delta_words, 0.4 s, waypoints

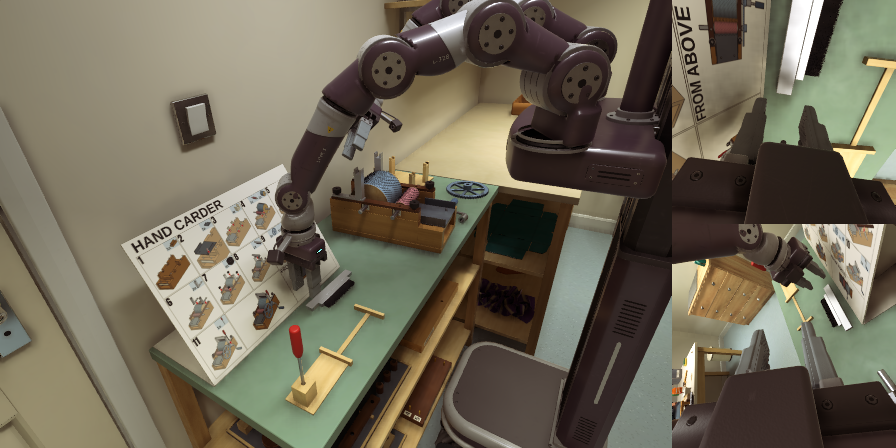R 21 287 884, -30 47 -83, -52 65 56, 36. L -101 514 657, 0 100 0, 81 0 -59, 36. Base. Camera 581, -3 48 87, 100 7 0

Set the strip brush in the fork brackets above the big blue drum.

R right 94 down 30 away 21 tipaway 2 ccw 21 tipright 25 L down 23 near 1 tipaway 0 B500500500
